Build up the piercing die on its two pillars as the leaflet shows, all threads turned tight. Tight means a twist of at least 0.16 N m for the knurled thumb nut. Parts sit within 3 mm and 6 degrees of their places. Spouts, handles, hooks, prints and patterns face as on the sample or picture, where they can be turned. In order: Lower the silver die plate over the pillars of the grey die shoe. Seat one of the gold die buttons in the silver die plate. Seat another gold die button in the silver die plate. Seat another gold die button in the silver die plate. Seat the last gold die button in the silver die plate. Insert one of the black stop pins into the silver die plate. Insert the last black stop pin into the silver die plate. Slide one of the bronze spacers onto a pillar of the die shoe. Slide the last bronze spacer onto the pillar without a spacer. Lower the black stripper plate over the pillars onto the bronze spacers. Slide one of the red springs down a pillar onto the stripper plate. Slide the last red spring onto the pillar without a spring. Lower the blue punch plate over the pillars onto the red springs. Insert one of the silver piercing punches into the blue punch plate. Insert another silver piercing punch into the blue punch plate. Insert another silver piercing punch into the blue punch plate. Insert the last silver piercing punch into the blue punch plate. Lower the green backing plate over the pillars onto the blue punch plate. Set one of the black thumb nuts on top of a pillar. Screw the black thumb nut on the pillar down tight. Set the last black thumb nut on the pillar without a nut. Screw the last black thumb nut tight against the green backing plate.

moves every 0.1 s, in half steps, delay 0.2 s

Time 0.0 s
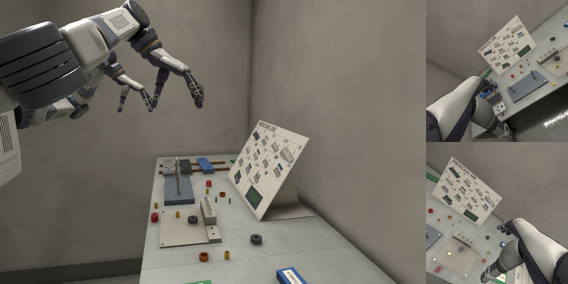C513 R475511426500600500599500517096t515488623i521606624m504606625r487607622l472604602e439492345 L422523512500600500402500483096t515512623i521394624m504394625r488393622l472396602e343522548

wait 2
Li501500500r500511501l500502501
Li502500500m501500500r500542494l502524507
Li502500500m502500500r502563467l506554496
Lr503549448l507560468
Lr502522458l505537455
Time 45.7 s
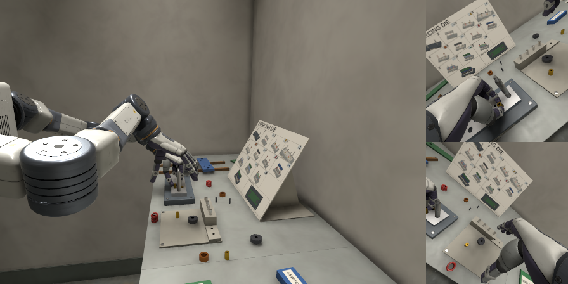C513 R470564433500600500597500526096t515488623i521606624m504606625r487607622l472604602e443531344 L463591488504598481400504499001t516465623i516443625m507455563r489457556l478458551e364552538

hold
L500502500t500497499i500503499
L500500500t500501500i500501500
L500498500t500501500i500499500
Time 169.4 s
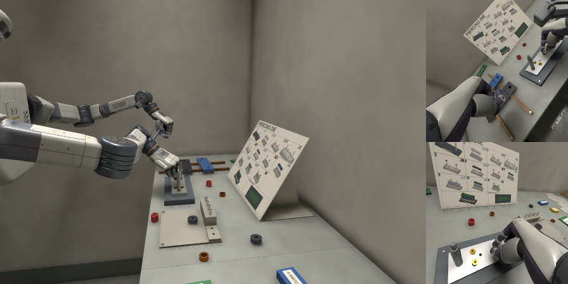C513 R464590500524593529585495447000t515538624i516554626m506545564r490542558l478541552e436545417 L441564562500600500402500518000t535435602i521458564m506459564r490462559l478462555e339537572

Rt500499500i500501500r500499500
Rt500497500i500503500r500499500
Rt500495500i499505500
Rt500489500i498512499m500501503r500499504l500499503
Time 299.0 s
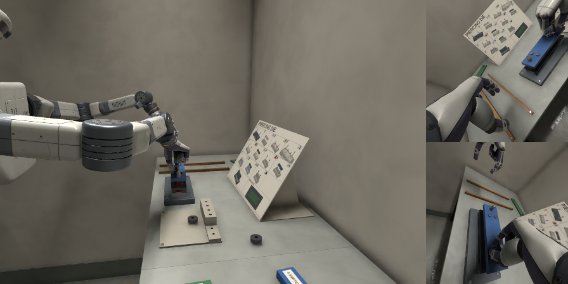C513 R463578487501600504535495594006t516532624i515562625m506545564r490542558l478542553e446528380 L441564562500600500402500518065t515493624i523414626m507414625r490460566l479461559e338534573

Ri500501500
Rm500500502r500500502l500499502
Rm500501504r500498504l501498503
Rt500499501m500499506r500499504l500499502
Rr500499504l500500502
Rm500500502l500500502
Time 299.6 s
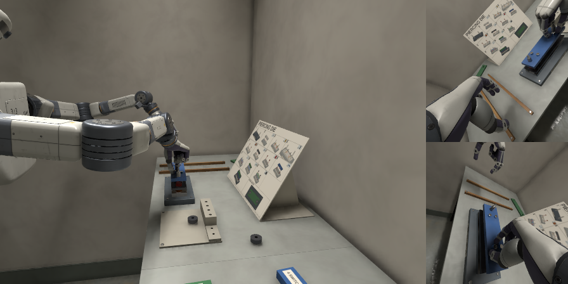C513 R463578487501600504535495594007t516532624i516563625m506545568r490541562l479540556e446528380 L441564562500600500402500518065t515493624i523414626m507414625r490460566l479461559e338534573

Rt500501500i500499500m500500503r500499503l501499503
R501498502t499500500r500500502l500500502
Rt499505500i500495500l500499502
R501496502
Rt500505500i500495500
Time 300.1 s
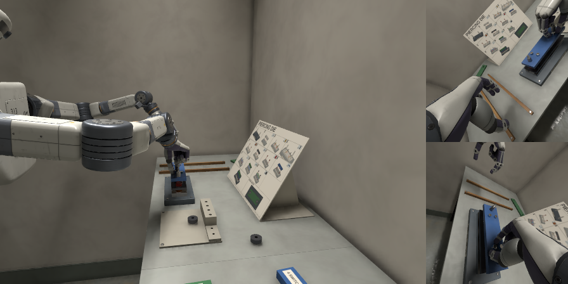C513 R463577487501600504535495594006t515532625i516562625m507544573r490540566l478540559e446528380 L441564562500600500402500518065t515493624i523414626m507414625r490460566l479461559e338534573

Rt501505500i501495500
Rt501505500i501494500
Rt501504499i501496499r500500499l501500499
Rt500507497i501493497m500500497r500500497l501500497
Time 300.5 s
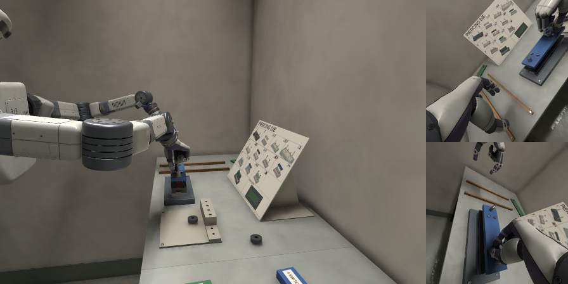C513 R463577488502600504535495594000t515537625i516557626m507544574r490540566l478539560e446527380 L441564562500600500402500518065t515493624i523414626m507414625r490460566l479461559e338534573

hold
R502504499t501509498i501492498m500500497r500500497l501500497
R504506501m500500497r500500497l501500497
R507508502m500500497
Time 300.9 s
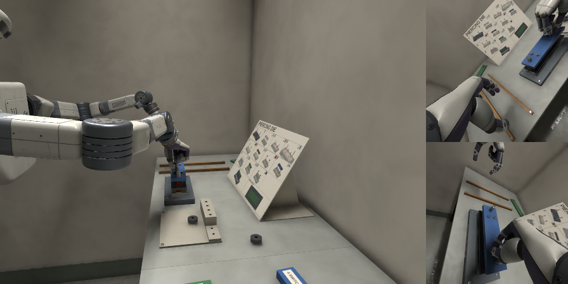C513 R463576488502600504535495594000t515540623i517552624m507544571r490540564l479539557e446527380 L441564562500600500402500518065t515493624i523414626m507414625r490460566l479461559e338534573

R506510504m500500497r500500497l500500498
R500510506i501494498m500500497l500501498
R496510506t500508497m500500497r499501498
R490510503m500501498l500501499
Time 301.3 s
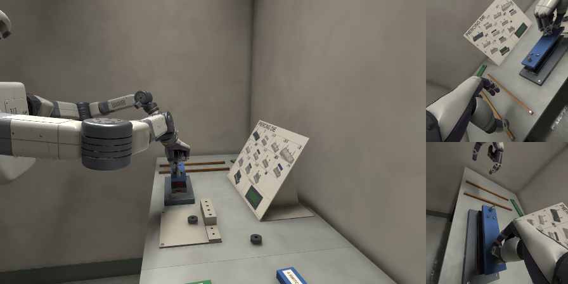C513 R464576488502600505535495594000t515540625i517551625m507544567r491540560l479539554e446527381 L441564562500600500402500518065t515493624i523414626m507414625r490460566l479461559e338534573

R492510496r500501499l500501499
R495510491r500501499
R503508489r500501499
R507508489
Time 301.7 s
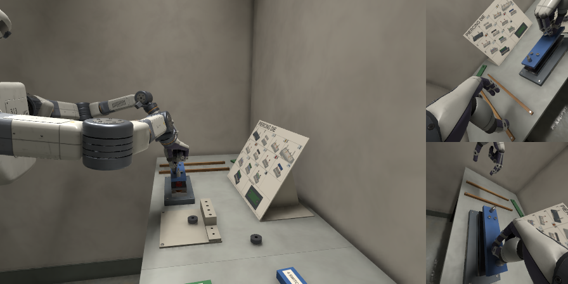C513 R462576488502600505535495594000t514542624i517552625m507545565r490541558l479541552e446527380 L441564562500600500402500518065t515493624i523414626m507414625r490460566l479461559e338534573

R511508494
R513510500r500501499
R506510504
R499510504t501507498
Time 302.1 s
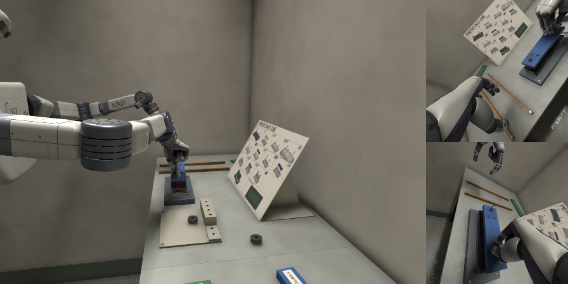C513 R463576487502600505535495594000t514542624i517552625m507545565r490542558l479541552e446528380 L441564562500600500402500518065t515493624i523414626m507414625r490460566l479461559e338534573

R494508502t501503499i500498499m500499502r500499502l500500501
Rt501495500i499506500m500499505r500498504l501498503
Rt501490500i499512500m500500506r500498507l500499504
Ri499512500r500499506
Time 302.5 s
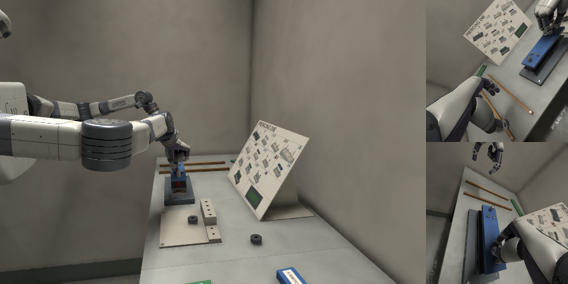C513 R464576488502600505535495594000t514540624i517552625m507544567r490541559l479540554e446528380 L441564562500600500402500518065t515493624i523414626m507414625r490460566l479461559e338534573

Rt500493500i498512501l500500502
Rm500500502r500500502l500500502
Rt500499500i500501500
Ri500498500l500500502
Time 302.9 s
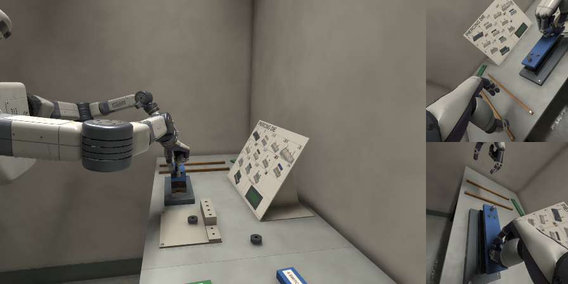C513 R463578488501600504535495594009t515531624i515564625m507545571r490540565l479539557e446528380 L441564562500600500402500518065t515493624i523414626m507414625r490460566l479461559e338534573

Rm500499501
hold
Rm500499501
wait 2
R500472500
R500446500
R500430500
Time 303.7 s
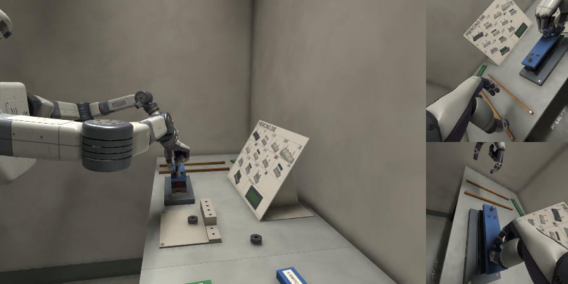C513 R463577488501600504535496594008t515530624i515563625m507543574r490540566l478539559e446528380 L441564562500600500402500518065t515493624i523414626m507414625r490460566l479461559e338534573

R498442501
R500462500
hold
hold
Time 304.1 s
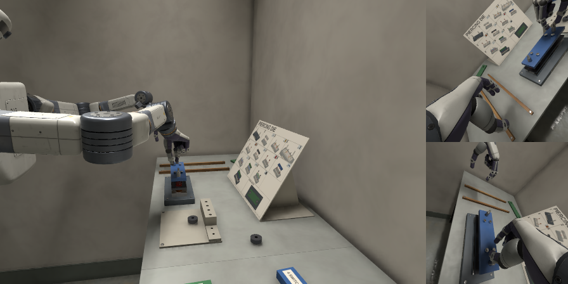C513 R463566488502600504535495594008t515530624i515563625m507543574r490540566l478539559e447522380 L441564562500600500402500518065t515493624i523414626m507414625r490460566l479461559e338534573

hold
hold
B500501498
B501503492
B501507482
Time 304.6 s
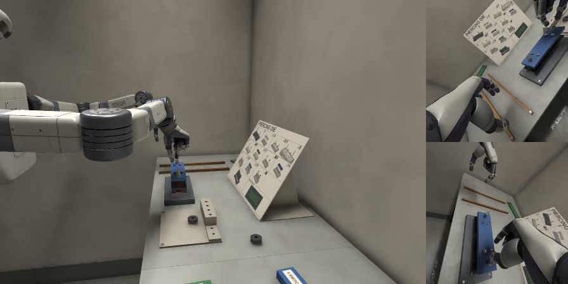C513 R463565487502600504535495594008t515530624i515563625m507543574r490540566l478539559e447522380 L441564562500600500402500518065t515493624i523414626m507414625r490460566l479461559e338534573

B501512472
B502517462
B503521454
B502525445
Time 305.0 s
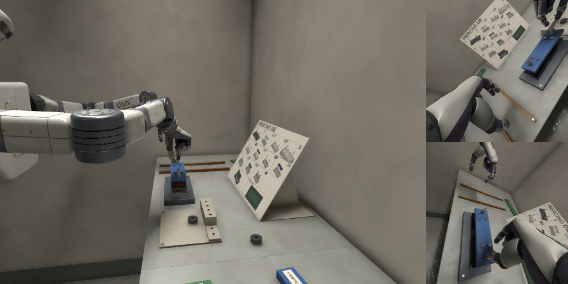C513 R467565481502600504543495590008t515530624i515563625m507543574r490540566l478539559e442522376 L451564557500600500404500527065t515493624i523414626m507414625r490460566l479461559e347534576

B501528438
B500532432
B498535426
B496537422
